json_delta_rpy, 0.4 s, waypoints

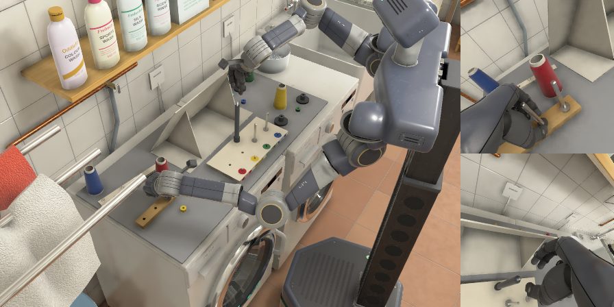R 534 -56 278, -1 0 -100, 70 -71 -1, 32, tips 15 24 125, 24 70 126, 6 71 126, -10 40 66, -21 39 60. L 653 298 46, -4 -21 -98, -92 39 -5, 7, tips 15 -31 124, 15 -63 125, 6 -43 74, -10 -40 66, -21 -39 59. Base. Camera 68 1162 1229, 27 -66 -70, -93 -38 0

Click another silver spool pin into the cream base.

{"right": {"position": {"x": 0.1, "y": 0.2, "z": 0.0}, "thumb": {"thumb_x": 0.1, "thumb_y": -0.7, "thumb_z": -0.2}, "index": {"index_x": 0.0, "index_y": 0.2, "index_z": 0.0}, "middle": {"middle_x": 0.0, "middle_y": -0.1, "middle_z": 0.0}, "ring": {"ring_x": 0.0, "ring_y": 0.1, "ring_z": 0.1}, "little": {"little_x": 0.3, "little_y": 0.0, "little_z": 0.0}}, "left": {"position": {"x": 0.6, "y": 1.0, "z": -1.5}, "rotation": {"roll": 0.0, "pitch": -0.1, "yaw": 0.1}, "grip": 0.02, "thumb": {"thumb_x": 0.0, "thumb_y": -4.0, "thumb_z": 0.0}, "index": {"index_x": 1.0, "index_y": 3.0, "index_z": 0.0}, "middle": {"middle_x": -0.2, "middle_y": -0.1, "middle_z": 0.2}, "ring": {"ring_x": 0.0, "ring_y": 0.0, "ring_z": -0.1}, "little": {"little_x": 0.2, "little_y": 0.1, "little_z": 0.1}}, "base": {"forward": -0.1, "left": 0.0, "turn_left": 0.0}}
